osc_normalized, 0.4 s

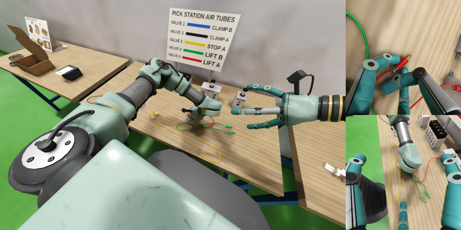R 435 -32 318, 9 81 -58, 83 -38 -40, 142, tips 0 -82 147, 71 41 147, -71 41 147. L 537 194 17, 25 49 -84, 37 75 55, 26, tips 0 -29 102, 16 -7 146, -16 -7 146. Base. Head 33 52. Camera 88 39 608, 52 33 -79, 54 -84 0

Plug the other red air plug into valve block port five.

[0.001, 0.003, 0.000, 0.000, 0.000, 0.000, -1.00, 0.000, 0.000, 0.000, 0.000, 0.000, 0.000, 0.000, 0.000, 0.000, 0.004, 0.000, 0.000, -0.004, 0.005, 0.000, 0.74, 0.000, 0.000, 0.000, -0.083, 0.029, -0.020, 0.084, 0.034, -0.021, 0.000, 0.000, 0.000, 0.000, 0.000]
